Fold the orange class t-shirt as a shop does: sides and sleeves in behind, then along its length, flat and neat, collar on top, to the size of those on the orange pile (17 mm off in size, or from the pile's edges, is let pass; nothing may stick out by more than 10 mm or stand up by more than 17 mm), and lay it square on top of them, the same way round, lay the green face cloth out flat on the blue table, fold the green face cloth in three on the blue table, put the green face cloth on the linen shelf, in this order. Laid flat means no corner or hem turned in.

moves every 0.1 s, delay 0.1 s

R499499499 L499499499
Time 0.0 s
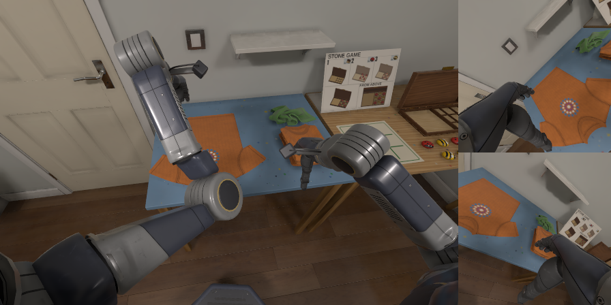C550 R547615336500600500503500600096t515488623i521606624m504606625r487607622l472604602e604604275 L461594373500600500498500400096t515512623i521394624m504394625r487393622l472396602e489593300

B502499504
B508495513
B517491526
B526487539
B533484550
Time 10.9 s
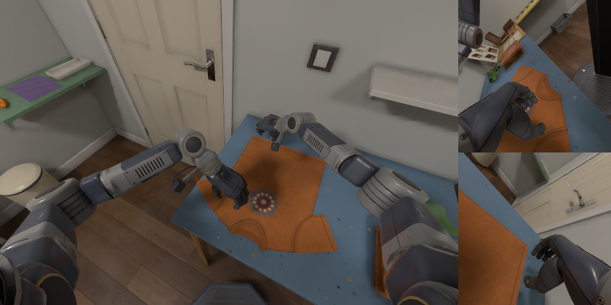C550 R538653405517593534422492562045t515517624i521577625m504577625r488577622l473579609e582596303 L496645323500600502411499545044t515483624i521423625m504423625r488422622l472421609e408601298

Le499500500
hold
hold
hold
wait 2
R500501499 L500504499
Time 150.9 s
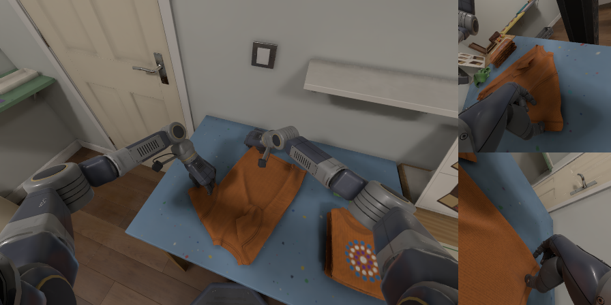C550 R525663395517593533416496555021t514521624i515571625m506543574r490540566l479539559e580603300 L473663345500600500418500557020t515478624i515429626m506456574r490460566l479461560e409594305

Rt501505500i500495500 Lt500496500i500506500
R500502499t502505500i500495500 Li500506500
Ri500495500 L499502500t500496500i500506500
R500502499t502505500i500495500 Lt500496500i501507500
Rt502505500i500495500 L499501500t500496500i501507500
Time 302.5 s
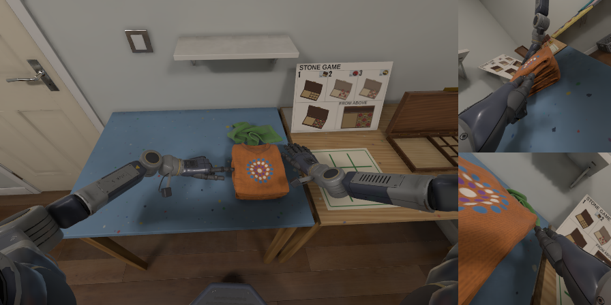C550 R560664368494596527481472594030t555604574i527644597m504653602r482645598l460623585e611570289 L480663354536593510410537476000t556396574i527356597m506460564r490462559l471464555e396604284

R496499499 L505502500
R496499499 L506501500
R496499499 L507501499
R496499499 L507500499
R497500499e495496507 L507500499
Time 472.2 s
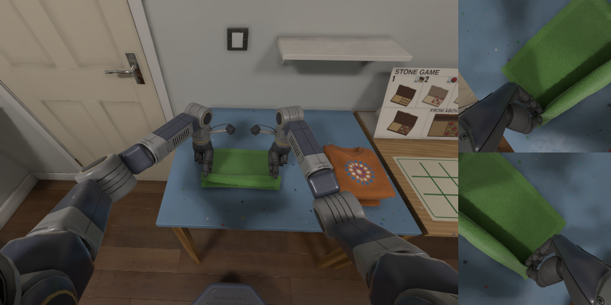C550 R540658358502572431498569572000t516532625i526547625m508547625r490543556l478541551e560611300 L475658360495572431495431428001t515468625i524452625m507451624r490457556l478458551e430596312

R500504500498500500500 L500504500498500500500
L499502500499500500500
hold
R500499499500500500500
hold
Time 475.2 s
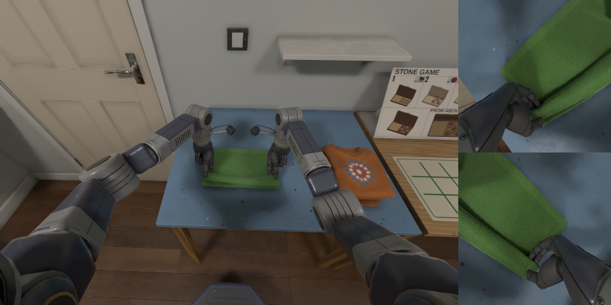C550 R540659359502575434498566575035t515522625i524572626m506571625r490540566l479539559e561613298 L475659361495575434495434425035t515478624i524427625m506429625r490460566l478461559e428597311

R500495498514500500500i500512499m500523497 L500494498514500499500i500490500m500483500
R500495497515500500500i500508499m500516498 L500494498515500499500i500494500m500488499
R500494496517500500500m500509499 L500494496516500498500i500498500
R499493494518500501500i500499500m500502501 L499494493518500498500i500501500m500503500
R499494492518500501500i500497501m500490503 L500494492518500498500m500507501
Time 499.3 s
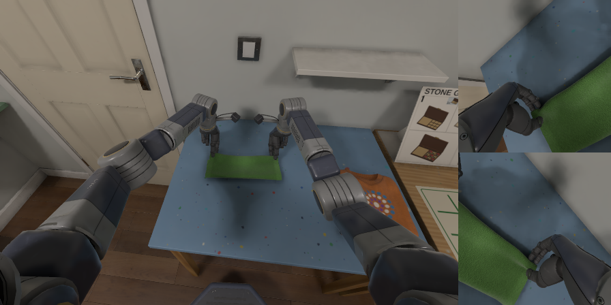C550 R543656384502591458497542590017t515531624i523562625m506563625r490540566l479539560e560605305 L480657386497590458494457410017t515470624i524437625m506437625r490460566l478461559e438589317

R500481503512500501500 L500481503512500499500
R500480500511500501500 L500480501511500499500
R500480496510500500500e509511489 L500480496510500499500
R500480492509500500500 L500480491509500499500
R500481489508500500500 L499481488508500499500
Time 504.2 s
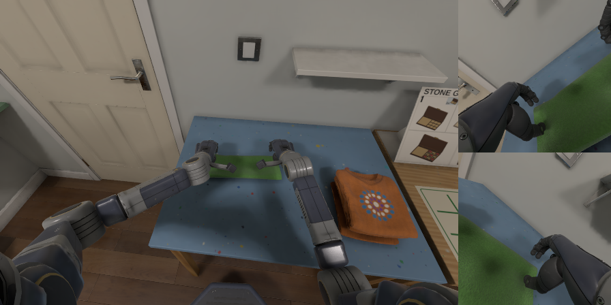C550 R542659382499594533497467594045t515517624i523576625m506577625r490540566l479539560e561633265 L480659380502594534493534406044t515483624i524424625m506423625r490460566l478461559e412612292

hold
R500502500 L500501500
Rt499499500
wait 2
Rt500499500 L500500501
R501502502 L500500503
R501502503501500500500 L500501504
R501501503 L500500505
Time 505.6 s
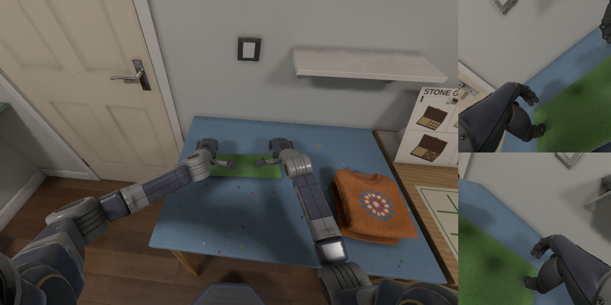C550 R542659384499594534497466594045t515516625i523576625m506577625r490540566l479539560e561632267 L480659383502594534493534406046t515485625i524424625m506423625r490460566l478461559e414611294

R500501503 L500500505
R500501503 L501500505t500498500
R500501503t501500500 L500500505
R500501502 L500500505t500499499
R501501502 L500499505
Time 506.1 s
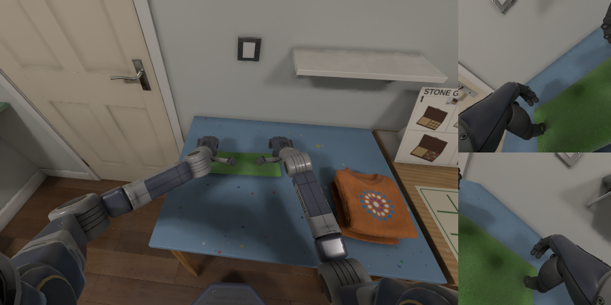C550 R542659386499594534497466594045t515517625i523576625m506577625r490540566l479539560e562632269 L480658386502594534493534406044t515483625i524424625m506423625r490460566l478461559e415610296

R501501503t501500499 L501499504
R500501503 L501500504
R500501502 L500500503
L500499502
hold
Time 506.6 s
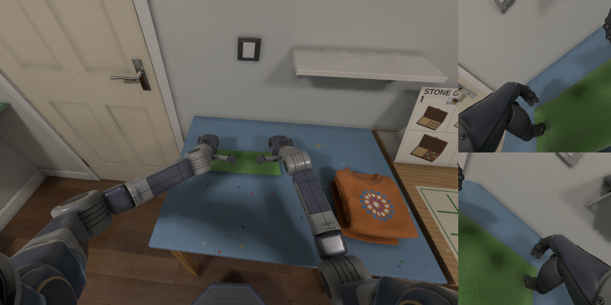C550 R543659387499594534497466594045t516517624i523576625m506577625r490540566l479539560e562631270 L480658388502594534492534406044t515483624i524424625m506423625r490460566l478461559e416610297

Rt499500500
Rt499500501
R500497499500500500500t499504501i500495500m500495500 L499497499499500500500t500495500i500505500m500505500
R501491499498501500500 L499492499498500500500
R501487498497501500500t500505500m500495500 L500488498497500500500m500505500
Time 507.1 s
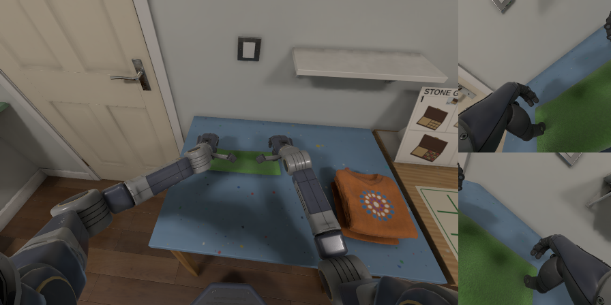C550 R543657387499595532497468595039t515519625i523573625m506573625r490540566l479539560e562631270 L480657388502594533493533406038t515480624i524427625m506427625r490460566l478461559e415608297

R501485496496501500500t500502500i500499500m500499500 L500486496496500500500t500499500i500501500m500501500
R501487491495501500500t501508499i500497500m500496499r500500499l500500499 L499487492494501500500t500493499i500503500m500503499r500500499l500500499
R501490485494501500500t500503499i500499500m500498499r500500499l500499500 L500491487493502501500t500498500i500501500m500501500r500500501l501500500
R501493480494501500500t501510498i500495499m500494498r500500498l500500499 L500494483494502501500t500491498i500505499m500505499r500500499l501500499e494492503
R501495477494501500500t500498500i501500500m500501500r500500501l500500501 L499496480494501501500t500502500i500499500m500499500r500500501l500500501
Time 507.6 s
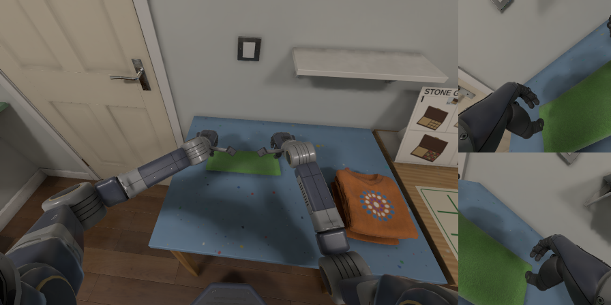C550 R543652381500597523499477597028t515526624i523570625m506568624r490540565l479539559e562631270 L480652383502597523490523403029t515474624i524430625m506431625r490460566l479461559e412604299

R500498476493502500500r500500501 L498497480494501501500i500499500
R500500476493502500500t499495501i500502501m500503501 L499500480493502501500m500498501l500500501
R499502477494502500500m500501501 L499502481493502501500
R500505478494502500500 L499504481494502500500t500501501
R500508482495501500500 L499507485496501500500
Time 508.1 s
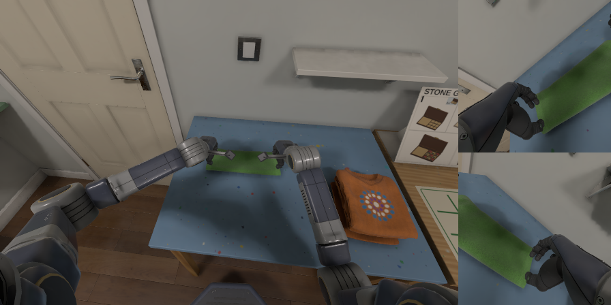C550 R543653368500599511503489599032t515524624i524570626m506570625r490540566l479539560e561633265 L479652372502599511487511401032t515477624i524430625m506430625r490460566l479461560e409604297

R500509489 L499510491e499501498
R500511495499500500500 L500511495499500501500
R500511498 L500511497
R500508499 L501508498
R500503499 L500503499
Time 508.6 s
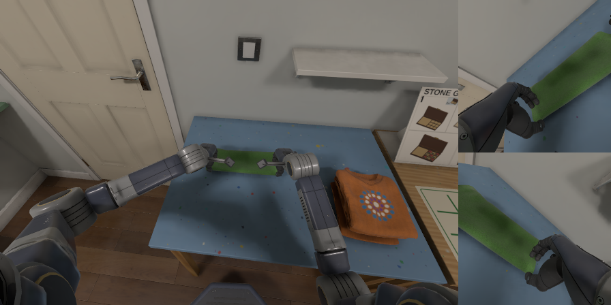C550 R543658365500600509503491600032t515523624i524570626m506570625r490540566l479539560e560634262 L479658369501600509487509401032t515477625i524429625m506430625r490460566l479461560e409606296

hold
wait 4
L500499500
hold
hold
hold
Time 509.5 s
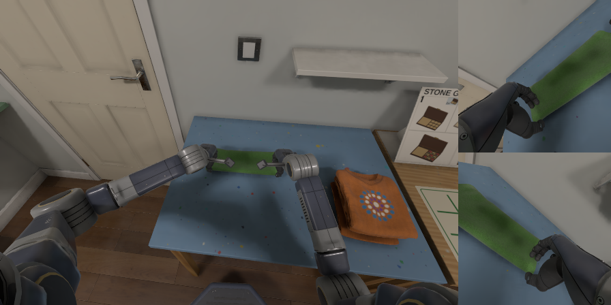C550 R543658365500600509503491600032t515523624i524570626m506570625r490540566l479539560e560634262 L479658370501600509487509401032t515477625i524429625m506430625r490460566l479461560e409606296

R500501499501500500500 L501502499501501499500
R499503498502500500500 L501504498502501499500
R499504498502500500500 L500504498502500500500
R500504498503500500500 L500504498502500500500
R500505498 L500505498503500499500
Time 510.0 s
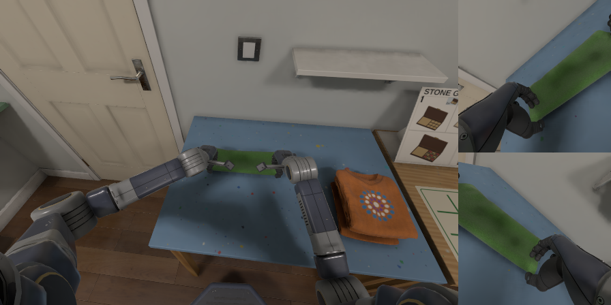C550 R543660365500599512503488599032t515523624i524570626m506570625r490540566l479539560e559634259 L479660370502599511486511402032t515477625i524429625m506430625r490460566l479461560e409607294

R500504498502500500500 L500504498
hold
L500500499501500500500
hold
hold
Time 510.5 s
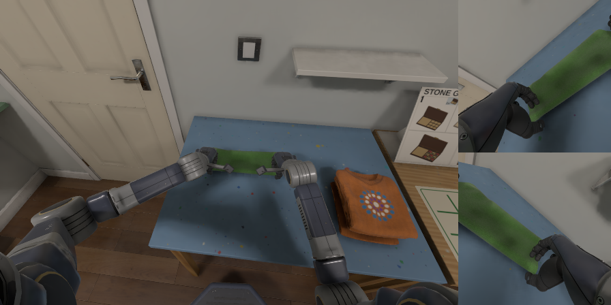C550 R543661365500599514503486599032t515523624i524570626m506570625r490540566l479539560e558635257 L479661369502599514486514402032t515477625i524429625m506430625r490460566l479461560e409609292

L500500499
R499501499 L500501499
R500503499i500499499 L500502500
R500504499 L501503500
R500504499 L501503500
R500504499 L500502499
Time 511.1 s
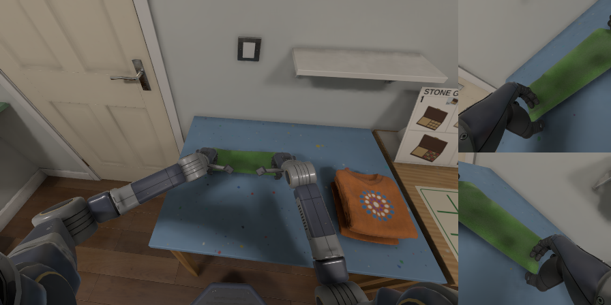C550 R543662365500599514503486599032t515523624i524570625m506570625r490540566l479539560e558635257 L480663370502599514486514402032t515477625i524429625m506430625r490460566l479461560e409609292

L500503499
Lm500499500
R500503499i500499501
R500504500
hold
Lt499500500
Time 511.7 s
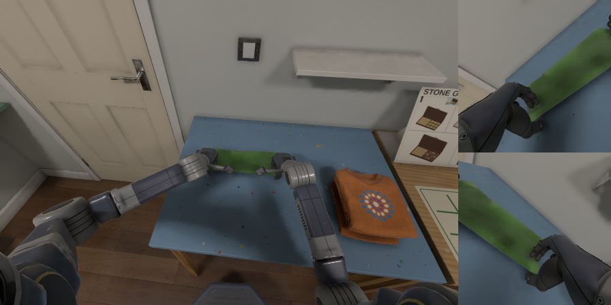C550 R543663366500599515503485599031t515523624i524569626m506569625r490540566l479539560e558635258 L480663370503599514486514402032t515477624i524429625m506429625r490460566l479461560e409610293

L500502500
Ri500501500m501501501
Li500500501
Rt500504500i500495500m500497501 Lt500496500i500503501m500504500
Rt500505500m500496500 L500502501t500495500i500504500m500505500
R500504501i500494500m500495500 L500502502i500507500m500505500
R500504501t500504500i500493500m500495500 L500502502t500495500i500507500m500505500
R500504500t500504500i500493499m500495500 L500502502t500495500i500506500m500505500
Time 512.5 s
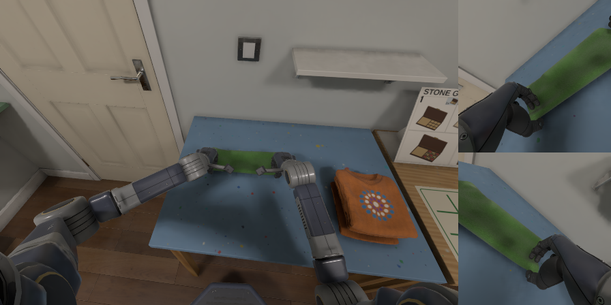C550 R543662366500599515503485599021t515528624i524564626m507565625r490540566l479539560e558635258 L480663371503599514486514402023t515472625i524435626m506434625r490460566l479461560e410609293

R500504500t500504500i500493499m500495500 L500502502t500495500i500507499m500505500
R500504500t500504500i500493499m500495500 L500502501t500495500i500507499m500505500
R500504501t500505500m500495500 L500502501t500495500i500507500m500505500
R500504501t500506500i500494500m500495500 L500502502t500494500i500506500m500505500
R500504501t500505500i499494500m500495500 L500502502t500493500i500507500m500506500
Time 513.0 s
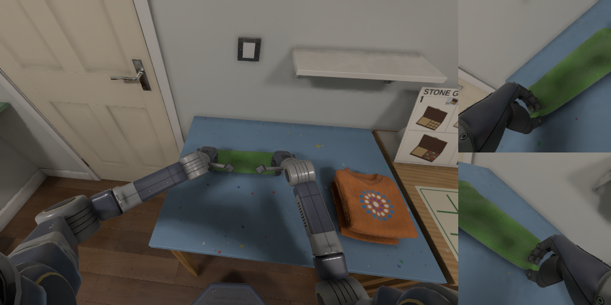C550 R543662368500599515503485599013t515530625i524558626m507559625r490540566l479539560e559634260 L480663372503599514486515402012t515469625i524443626m506441626r490460566l479461560e410609294

R500504501t500502499i499494500m500495500 L500503502t500496499i500508499m500506500
Ri499492499m499494500 Li499508498m500506499
Ri500492498m499494500 Li499508498m500507499
R500504499i500492498m500494500 Lt500488497i498504498m500503498
Rm500494499 Lt501480495i498507498m499506497r500500498l500500498
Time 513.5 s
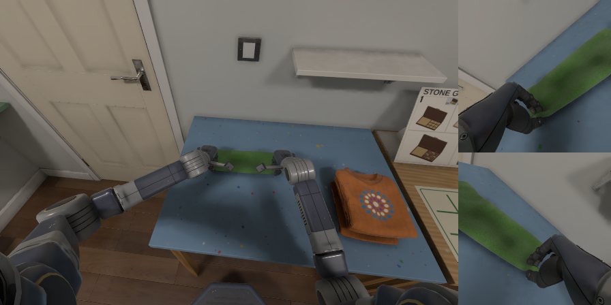C550 R543662368500599515503485599008t515528625i524549625m506553626r490540566l479539560e559634261 L480662373503599515486515402009t515471626i524449626m507445626r490460566l479461560e410609294

Rt501512498i498497499m500496498r500500499l500500499 Lt502473492i497509496m499509495r500500497
Rt502520495i497494498m499493496r500500497l500500497 Lt501474491i497509496l501500497
R500503498t502527491i496491496m499491494l501500497 Lm499509496r500500497
Rr500500497 Lr500500497l501499497
Rm499492496r500500497l501501497 Li497512495
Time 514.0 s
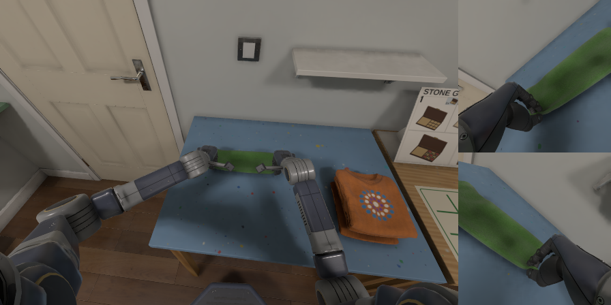C550 R543662368500599514503486599001t514532625i522546624m507550624r490540563l479539557e559634261 L480663373503599514486515402001t516464625i523448626m506447625r490460562l479460556e410609294

Rt503523492 Lr500500497l500500498
Ri498491496r500500497 Lr500500497l500500498
Rm499492496r500500497l500500498 Ll500500498
R500502500l500500498 Lr500499497l500499498
R500498500r500501497l500500498 L499498499499500501500l500499498
R500492499l500501498 L499493499
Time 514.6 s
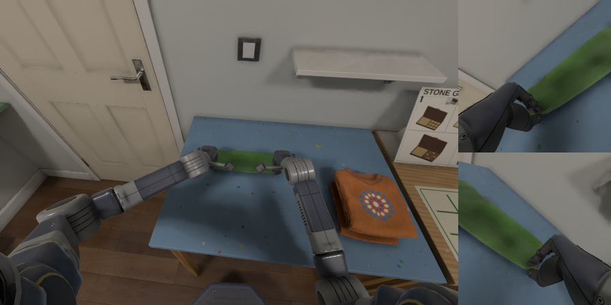C550 R543662368500599514503486599001t514532625i522546624m506550624r490540559l479540553e559634261 L480662373503599514486515402001t516464625i523448626m506447625r490460558l479459552e410609295

R500486499m499492496 L499486500499500501500r500499499l500499499
R500481499500501499500r499501499 L500479500i498513495
R500478499l500501499 L500476499r500498499
R500478498r499501499 L500478497
R499478496501500500500r500502499 L500478496501501500500t501477491e495491505
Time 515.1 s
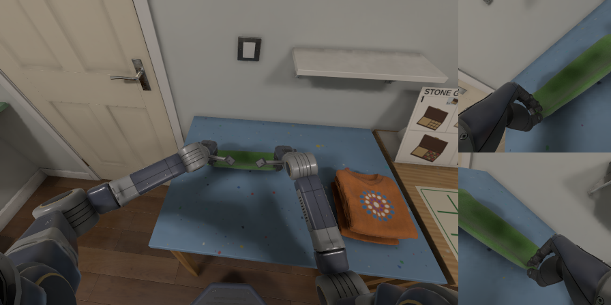C550 R543653367501599514504486599000t514533625i522546624m506549624r490541557l478542551e560633263 L480653372502599513486513402000t516464625i525448626m506448624r490458556l478458551e409605296

R499478494502500500500 L500478495502501500500e494492503
R500479492503501500500 L499478492503500500500r499499500e494494500
R500479490503501500500 L499479490503500500500
R499479489503500500500 L499480489503500500500
R499480489503500500500 L499480489503500499500
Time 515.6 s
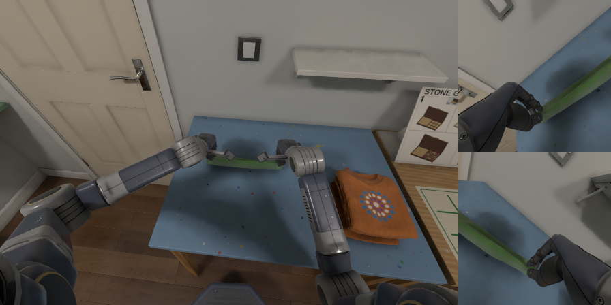C550 R542642364501598518505482598000t514533625i522546624m506549624r490543556l478542551e559634262 L480642369502598517485518403000t516463625i525448626m506448625r490457556l478458551e405602296

R499481489502500500500 L499481489
R499482488502500500500 L499482489502500500500
R499483487502500499500 L499483487502501500500e494496499
R499484486502500499500 L498484485502500500500e493496498
R498484484502500500500 L498484484502500500500e495497497
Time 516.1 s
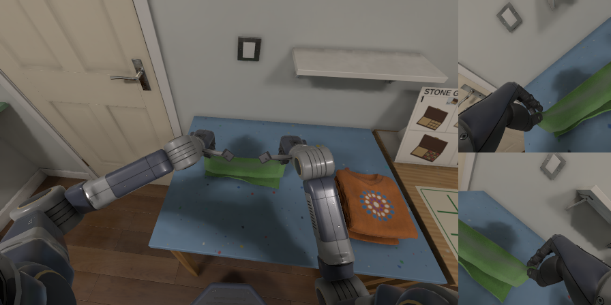C550 R542631358502597522505477597000t514533625i522546624m506549624r490543556l478542551e559634261 L479631363503598522485522404000t516463625i525448626m506448625r490457556l478458551e402601294

R498484483502500500500 L499484483502500500500e495498497
R498484483502500500500 L499485483502500500500
R498484483502500500500 L499485483502500500500
R499484484502500500500 L498484484502500500500
R499484484502500500500 L498483485502500500500
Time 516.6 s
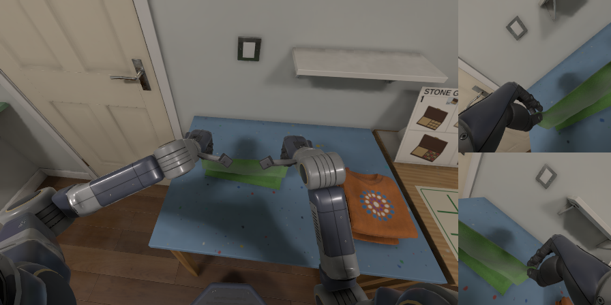C550 R541623349502596527505473596000t514533625i522546624m506549624r490543556l478542551e558635258 L478623354503597526485526405000t516463625i525448626m506448625r490457556l478458551e400600292

R499485485502500500500 L499484486502500500500
R499486487502500500500 L499486487502500499500
R499488490502500500500 L499488490502500499500
R499491493 L500491493e498495502
R500495496 L500495496
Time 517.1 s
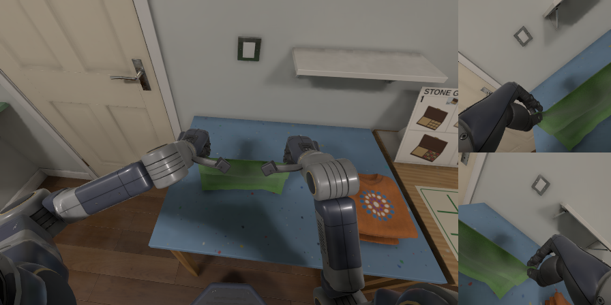C550 R540615343502595530505470595000t514533625i522546624m506549624r490543556l478542551e557635258 L478615348504595529486530406000t516463625i525448626m506448625r490457556l478458551e398599292

hold
hold
hold
hold
hold
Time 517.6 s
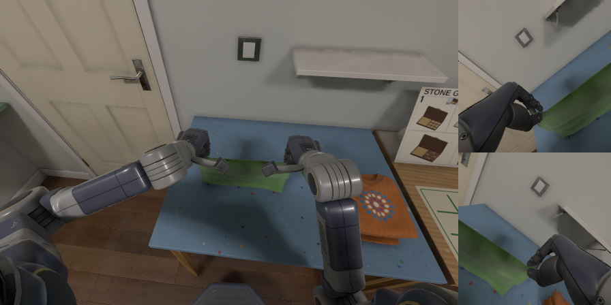C550 R540615342502595530505470595000t514533625i522546624m506549624r490543556l478542551e558635258 L478615348504596529486530406000t516463625i525448626m506448625r490457556l478458551e398599292

R500500499501500500500 L500500499501500500500
hold
hold
hold
hold
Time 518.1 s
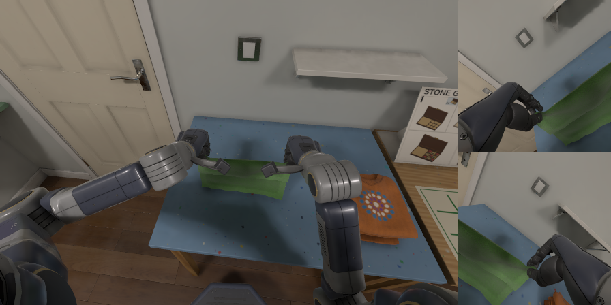C550 R540615342502595531505469595000t514533625i522546624m506549624r490543556l478542551e557635257 L478615348504595530486530406000t516463625i525448626m506448625r490457556l478458551e398599292

hold
hold
R500499499
hold
hold
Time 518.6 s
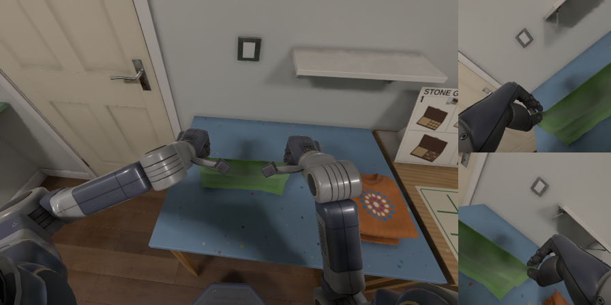C550 R540615342502595531505469595000t514533625i522547624m506549624r490543556l478542551e557635257 L478615348504595530486530406000t516463625i525448626m506448625r490457556l478458551e398599292

hold
hold
hold
hold
hold
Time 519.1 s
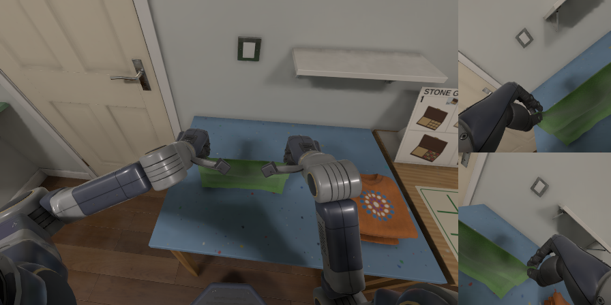C550 R540615342502595531505469595000t514533625i522547624m506549624r490543556l478542551e557635257 L478615348504595530486530406000t516463625i525448626m506448625r490457556l478458551e398599292

hold
hold
hold
hold
hold
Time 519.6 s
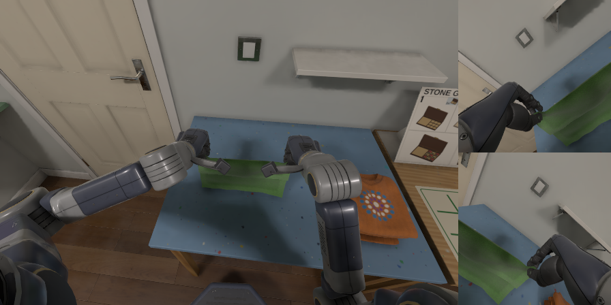C550 R540615342502595531505469595000t514533625i522547624m506549624r490543556l478542551e557635257 L478615348504595530486530406000t516463625i525448626m506448625r490457556l478458551e398599292

hold
hold
hold
hold
hold
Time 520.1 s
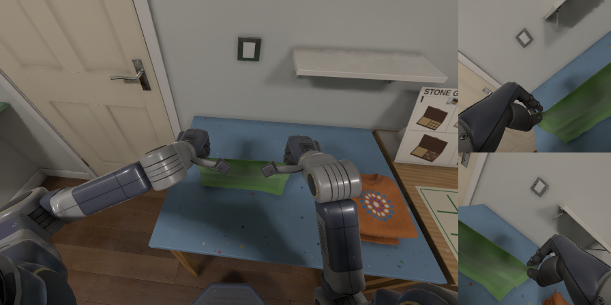C550 R540615342502595531505469595000t514533625i522547624m506549624r490543556l478542551e557635257 L478615348504595530486530406000t516463625i525448626m506448625r490457556l478458551e398599292

hold
hold
hold
hold
hold
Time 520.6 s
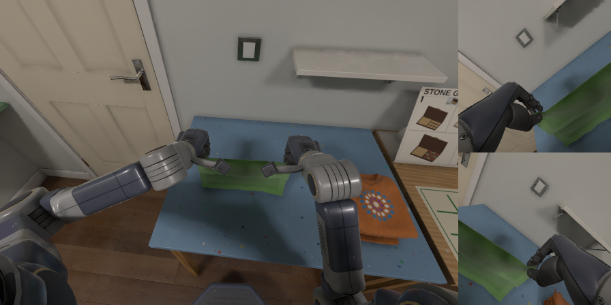C550 R540615342502595531505469595000t514533625i522547624m506549624r490543556l478542551e557635257 L478615348504595530486530406000t516463625i525448626m506448625r490457556l478458551e398599292

hold
hold
hold
hold
hold
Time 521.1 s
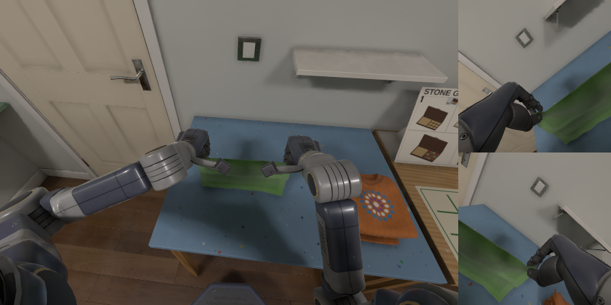C550 R540615342502595531505469595000t514533625i522547624m506549624r490543556l478542551e557635257 L478615348504595530486530406000t516463625i525448626m506448625r490457556l478458551e398599292

hold
hold
R501502503 L501501502
R501505507500499500500 L502503506
R502508510499499500500 L502505510
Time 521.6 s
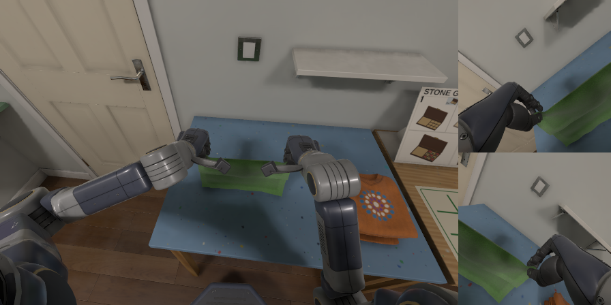C550 R540616344502595531504469595000t514533625i522547624m506549624r490543556l478542551e557635258 L478616350504595530486530406000t516463625i525448626m506448625r490457556l478458551e399599292

R502511513 L502507512500501500500
R502512514 L502509513499501500500
R502512513499500500500 L502510512
R502513512 L502511512499500500500
R502513512499500500500 L502512512
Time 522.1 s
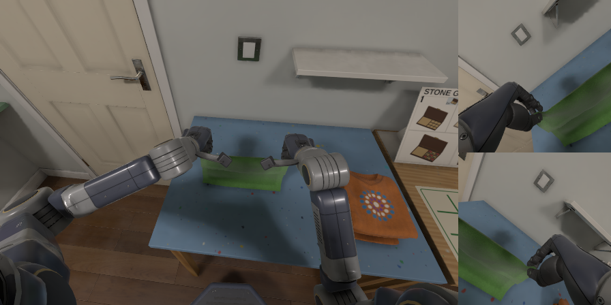C550 R541623352502596528504471596000t514533625i522547624m506549624r490543556l478542551e558635258 L479621357504596528485528405000t516463625i525448626m506448625r490457556l478458551e400600293

R502513512498500500500 L502512512499500501500e503499505
R501513512 L501513512498500501500e503498505
R501513512499500500500 L501513513498500500500e504500504
R502513511498500500500 L501513512498500500500e505501503
R502513512 L501513512e505501503
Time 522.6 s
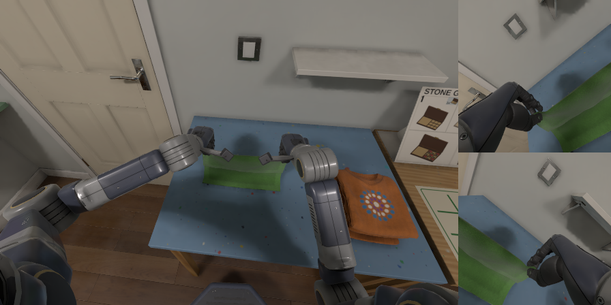C550 R542630359502597525504475597000t514533625i522546624m506549624r490543556l478542551e559634261 L480629364503597524485525404000t516463625i525448626m506448625r490457556l478458551e402600295

R502513512499500500500 L502513512499500500500
R502513512499500500500 L502513512499500500500
R501512512499500501500 L501512512499500500500
R501512512499500501500 L502511511499500500500
R502510511499500500500 L502510510499500500500
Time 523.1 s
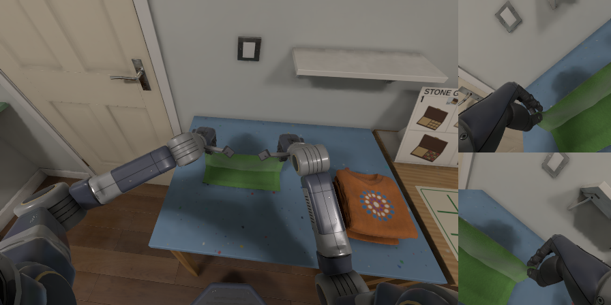C550 R542638366501597522504478597000t514533625i522546624m506549624r490543556l478542551e560633264 L480636371503597522484522404000t516463625i525448626m506448625r490457556l478458551e405601297

R501507508 L501508508
R500505505 L501505506
R500502502500500500500 L500502503
R500500500 L500500500
hold
